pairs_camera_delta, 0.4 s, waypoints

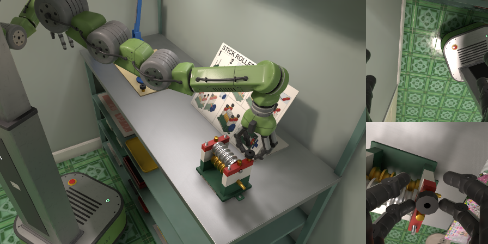R 214 84 926, -1 77 64, 77 42 -49, 37, tips 18 -26 146, 18 27 146, -18 22 145, -18 -23 145. L -595 -401 1495, -2 77 63, 63 50 -60, 126, tips 18 74 147, 18 -74 147, -18 -74 147, -18 74 147. Base. Camera 809, 2 -77 -63

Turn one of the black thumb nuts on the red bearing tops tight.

R: position x=-16 y=-2 z=+3 rotation rx=+0.8 ry=-42.5 rz=-35.0 grip=-1 thumb thumb_x=+0 thumb_y=+0 thumb_z=+0 index index_x=+0 index_y=+0 index_z=+0 middle middle_x=+0 middle_y=+4 middle_z=+2 ring ring_x=+0 ring_y=-3 ring_z=+2 | L: position x=+0 y=+0 z=+0 | base forward=+0 left=+0 turn_left=+0.0
